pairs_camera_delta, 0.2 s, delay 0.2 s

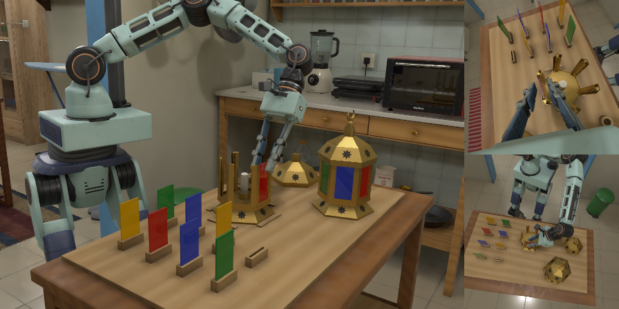R 78 20 1107, -33 93 -18, -80 -18 57, 28. Camera 480, 2 -96 -28

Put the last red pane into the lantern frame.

position x=-2 y=-15 z=-7
